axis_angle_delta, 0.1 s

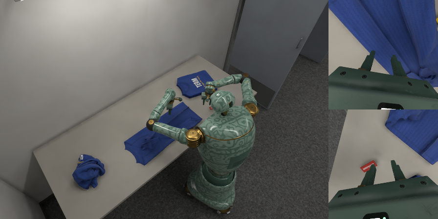R 440 -125 906, 1 1 -100, 51 86 1, 43. L 518 194 908, -1 1 -100, -82 58 1, 46. Base. Camera -501 737 2342, 57 -27 -77, -46 -89 -3

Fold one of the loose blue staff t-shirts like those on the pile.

right position: -1.0 2.0 -0.4; rotation: 0.02 0.05 1.00 8.0; gripper: 4.5
left position: 1.7 -2.8 -0.4; rotation: 0.00 0.00 -1.00 7.2
base: 0.0 0.0 0.0
